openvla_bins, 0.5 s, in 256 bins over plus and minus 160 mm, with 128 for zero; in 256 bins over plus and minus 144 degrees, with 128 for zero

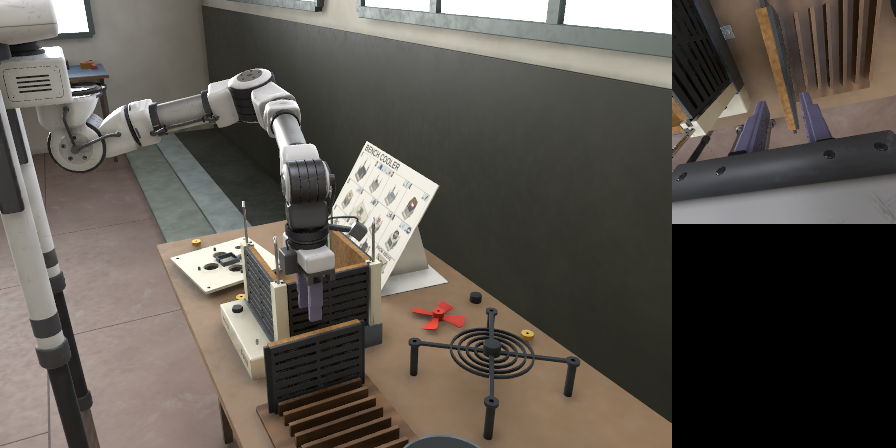R -44 139 992, 1 92 40, 42 36 -84, 36. Base. Camera 725, -2 -92 -40

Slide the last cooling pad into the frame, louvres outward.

128 134 130 128 128 128 84 128 128 128
